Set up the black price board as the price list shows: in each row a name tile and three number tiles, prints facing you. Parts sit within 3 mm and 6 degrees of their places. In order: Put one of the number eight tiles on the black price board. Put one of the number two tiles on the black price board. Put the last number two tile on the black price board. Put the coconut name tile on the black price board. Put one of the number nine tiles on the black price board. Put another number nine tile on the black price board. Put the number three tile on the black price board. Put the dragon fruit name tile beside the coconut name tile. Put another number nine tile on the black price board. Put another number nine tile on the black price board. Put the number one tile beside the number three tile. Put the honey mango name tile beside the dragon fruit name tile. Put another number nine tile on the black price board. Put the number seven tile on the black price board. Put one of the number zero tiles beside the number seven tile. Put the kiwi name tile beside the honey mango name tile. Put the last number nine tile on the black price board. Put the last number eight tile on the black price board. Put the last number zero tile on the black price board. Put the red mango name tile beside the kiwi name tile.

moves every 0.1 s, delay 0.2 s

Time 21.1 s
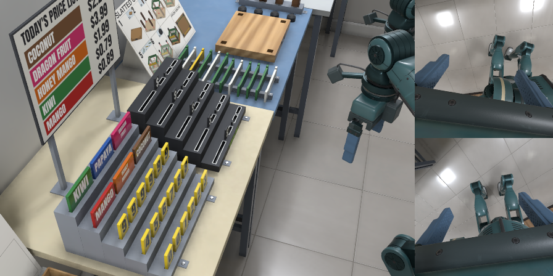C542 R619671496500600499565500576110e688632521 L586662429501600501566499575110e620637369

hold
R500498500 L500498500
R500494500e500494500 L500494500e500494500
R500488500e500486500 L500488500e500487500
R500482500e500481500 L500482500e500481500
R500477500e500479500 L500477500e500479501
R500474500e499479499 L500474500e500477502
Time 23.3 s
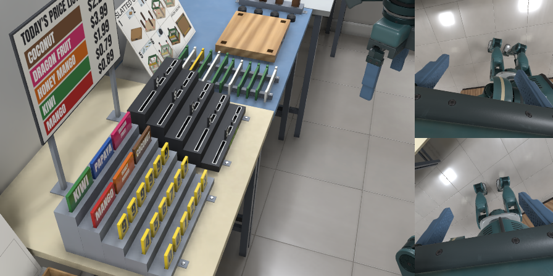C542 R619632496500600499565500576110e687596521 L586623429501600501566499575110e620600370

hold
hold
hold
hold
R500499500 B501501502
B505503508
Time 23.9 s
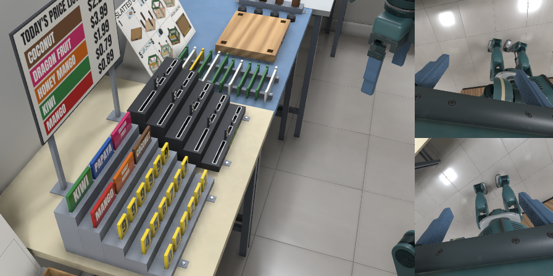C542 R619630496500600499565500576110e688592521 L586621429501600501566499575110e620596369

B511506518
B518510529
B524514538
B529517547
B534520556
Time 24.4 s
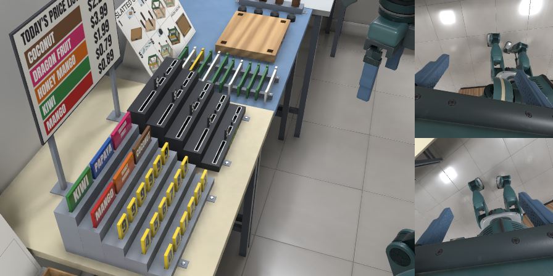C542 R609630493500600499560501580110e679592522 L581621423500600501561499579110e619596366

B538523563
B542526569
B544527573
B546529576
B547529578
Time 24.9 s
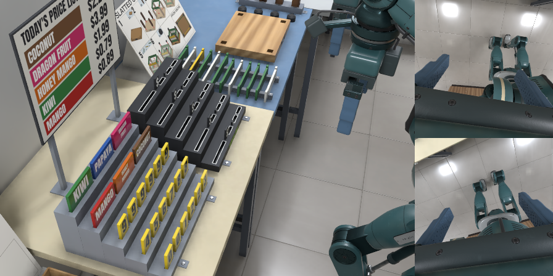C542 R576630476500600499540500591110e640592520 L565621402500600501541499591110e615596356

B548530580
B547530579
B546529577
B544528574
B543527571
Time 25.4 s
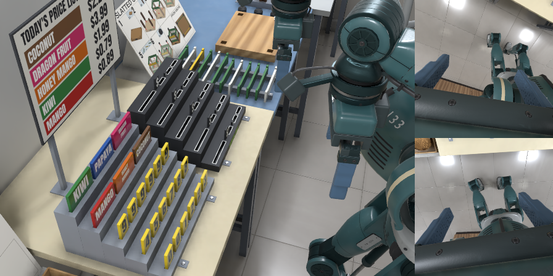C542 R542630444501600500512500599110e590592505 L552621369500600501513499599110e614596340

B539524565
B535521558
B530518549
B525515541
B519511531
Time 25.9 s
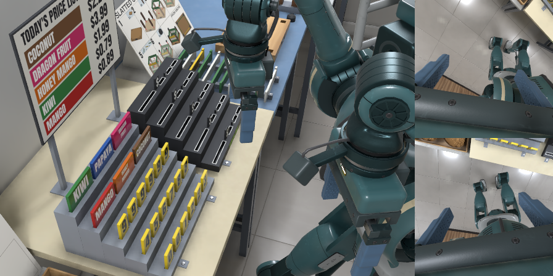C542 R521630410501600500487500599110e552592480 L550621341500600501488499599110e617596327

B513507522
B507503511
hold
hold
hold
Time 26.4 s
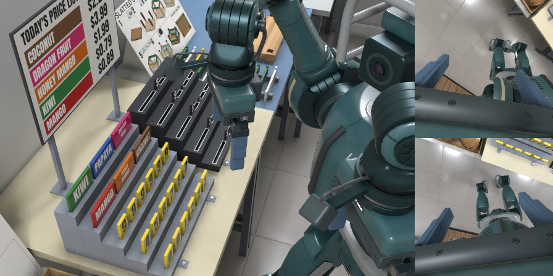C542 R516630397501600500478500598110e538592467 L551621330500600501479499598110e619596322

hold
hold
hold
hold
R499504505500504500460
R497508511500508500460
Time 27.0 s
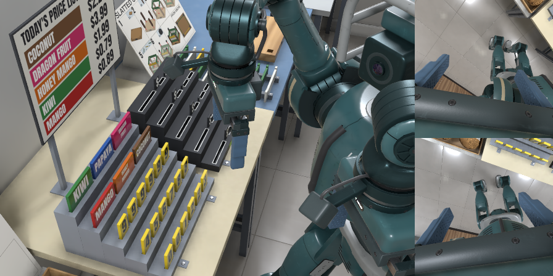C542 R516630398501600500478500598110e538592468 L551621331500600501479499598110e619596322

R495512518500512500460
R494514523500515500460
R493516525500517500460
R493516525500517500460
R493516525500517500460e496504525
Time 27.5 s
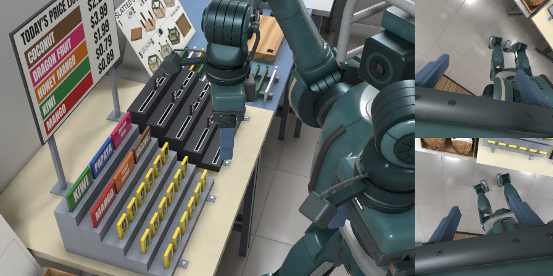C542 R515635405501600500496500600077e538591475 L551621331500600501479499598110e619596322

R493516524500517500500e491508526
R493517524500517500500e491509525
R494516524500517500500e496507524
R494516525500518500500e495510525
R494516525500517500500e495511524
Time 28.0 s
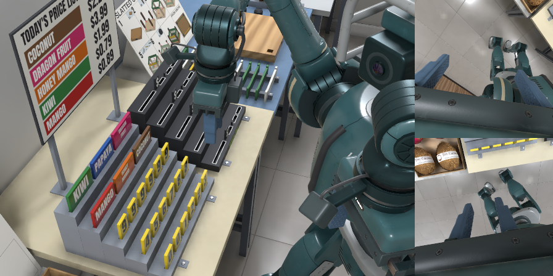C542 R511644418500600499528501596032e535594489 L551621331500600501479499598110e619596322

R493517525500517500500e496510523
R493517525500517500500e495512523
R493517525500517500500e497512523
R493516524500517500500e497514522
R494516524500518500500e496516522
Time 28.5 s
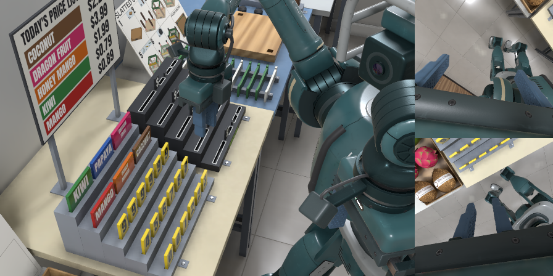C542 R507653432500600499558501582028e533599503 L551621331500600501479499598110e619596322

R494516525501518500500e499515522
R493516525501517500500e498517522
R493517525500517500500e499518522
R493517524500517500500
R493516524500517500500e502517520
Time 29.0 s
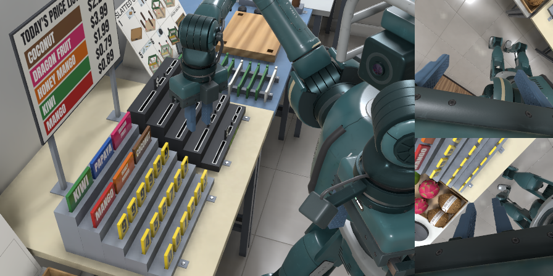C542 R503662445500600500581500558028e531608515 L551621331500600501479499598110e619596322

R494516524500517500500e501521521
R494516525500517500500e502521520
R493516525501517500500e502522519
R493516525500517500500e503522518
R493517524500517500500
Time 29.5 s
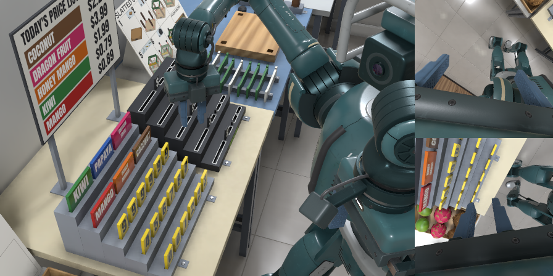C542 R500672459500600499596500529028e533618527 L551621331500600501479499598110e619596322

R494517525500517500500
R494516524501517500500e506522516
R493516525501517500500
R493517524500517500500
R493516523500517500500
